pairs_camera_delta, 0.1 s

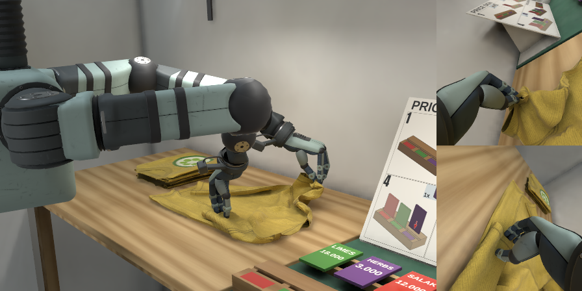R 9 143 1295, 9 98 15, -37 -11 92, 32, tips 13 17 104, 18 61 105, 3 62 105, -10 62 102. L 230 76 1347, 30 94 15, -91 24 34, 0, tips 13 -33 105, 19 -41 105, 4 -40 106, -11 -38 102. Base. Camera 465, -5 -97 -23

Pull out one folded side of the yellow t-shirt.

R: position x=+0 y=+2 z=+1 rotation rx=+0.1 ry=+0.0 rz=+0.0 grip=+1 thumb thumb_x=+0 thumb_y=+0 thumb_z=+0 index index_x=+0 index_y=+0 index_z=+0 middle middle_x=+0 middle_y=+0 middle_z=+0 ring ring_x=+0 ring_y=+1 ring_z=+0 | L: position x=+0 y=+0 z=+0 thumb thumb_x=+6 thumb_y=-37 thumb_z=-24 index index_x=-5 index_y=+24 index_z=-14 middle middle_x=+1 middle_y=+14 middle_z=-8 ring ring_x=+0 ring_y=+0 ring_z=+0 | base forward=+0 left=+0 turn_left=+0.0
